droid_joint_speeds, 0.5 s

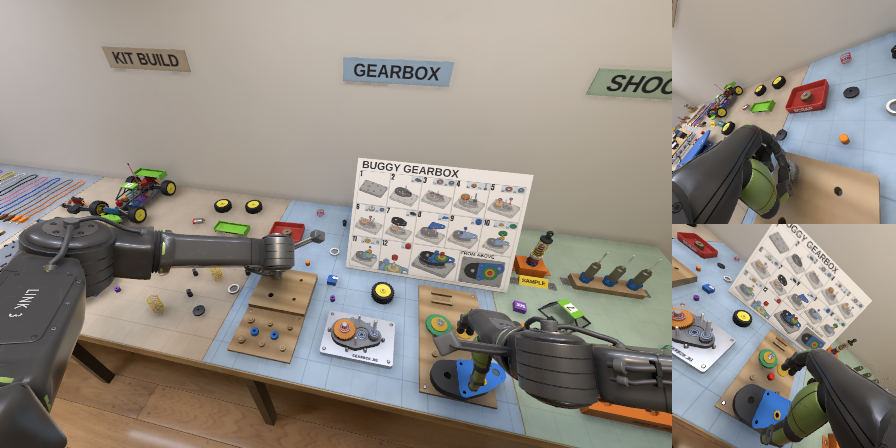R joints 89 52 -112 136 35 -76 96, 389 -164 118, 0 0 -100, 100 1 0, 84, tips 15 -3 125, 24 96 125, 6 97 125, -10 40 66, -21 39 60. L joints 78 40 -107 90 -143 76 -67, 559 277 34, 6 4 -100, -71 -70 -7, 0, tips 17 -40 105, 21 -50 106, 7 -44 68, -10 -41 60, -22 -40 55. Torso joints 449. Base. Camera 104 16 627, 74 16 -65, 21 -98 0

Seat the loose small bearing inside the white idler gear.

[0.00, 0.00, 0.00, -0.01, 0.00, 0.00, 0.00, 0.12, 0.000, 0.000, 0.000, 0.000, 0.000, 0.000, 0.000, 0.000, 0.000, 0.000, 0.000, 0.000, 0.000, 0.000, 0.000, -0.01, 0.00, 0.00, -0.01, -0.01, -0.01, 0.01, 1.00, 0.000, 0.000, 0.000, 0.000, 0.000, 0.000, 0.000, -0.002, -0.007, -0.001, -0.002, -0.005, -0.001, -0.003, -0.005, 0.000, 0.000, 0.000, 0.000]
